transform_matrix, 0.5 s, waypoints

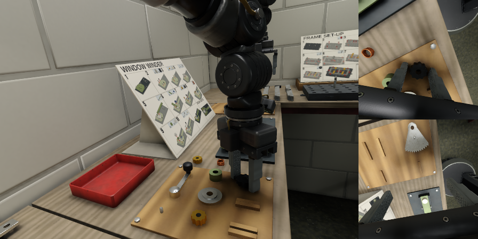R 484 -324 1033, 0 0 -100, -98 -20 0, 110. L 359 200 880, 0 0 -100, -88 48 0, 43. Base. Camera 236 549 1126, 59 -75 -29, -80 -59 -11
right matrix: 0.201 -0.980 -0.001 0.484 -0.980 -0.201 -0.003 -0.324 0.003 0.001 -1.000 1.033; gripper: 0.110
left matrix: -0.481 -0.877 0.000 0.359 -0.877 0.481 0.003 0.200 -0.003 0.001 -1.000 0.880; gripper: 0.043
base: 0.000 0.000 0.000

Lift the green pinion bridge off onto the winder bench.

right matrix: 0.203 -0.979 0.000 0.483 -0.979 -0.203 -0.003 -0.324 0.003 0.001 -1.000 1.033
left matrix: -0.473 -0.881 -0.003 0.360 -0.881 0.473 -0.001 0.199 0.002 0.002 -1.000 0.897; gripper: 0.048
